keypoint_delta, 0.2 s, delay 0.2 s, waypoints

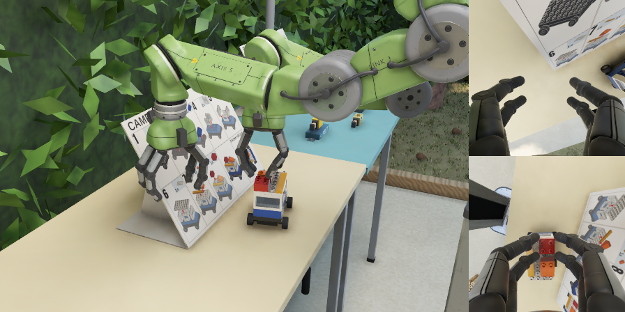R 62 481 1020, -3 99 -17, -98 1 20, 23, tips 19 -18 146, 18 20 147, -18 21 147, -18 -20 147. L -119 469 917, -1 100 1, 83 0 55, 71, tips 18 43 146, 18 -43 145, -18 -43 145, -18 43 145. Base. Camera 629, 0 40 92, 100 0 0

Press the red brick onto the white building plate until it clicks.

R500500500484501503515500497t500508500i500491500m500492500r500509500 L500500500498500497504500504t500500500i500500500m500500501r500500500 B500500500
